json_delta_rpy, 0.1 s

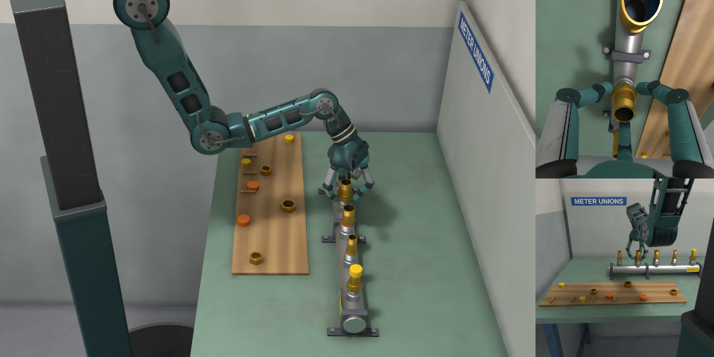R 498 -121 932, -1 0 -100, -69 72 1, 42, tips 0 -30 152, 25 14 152, -25 15 152. Base. Camera -158 -1288 1960, 29 75 -60, 93 -36 0

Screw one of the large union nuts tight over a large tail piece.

{"arm": {"position": {"x": 0.5, "y": 0.2, "z": 0.1}, "rotation": {"roll": 0.0, "pitch": -0.1, "yaw": 3.6}, "grip": 0.21, "thumb": {"thumb_x": 0.0, "thumb_y": 3.0, "thumb_z": -0.9}, "index": {"index_x": -2.5, "index_y": -1.7, "index_z": -1.4}, "middle": {"middle_x": 3.7, "middle_y": -2.5, "middle_z": -1.0}}}
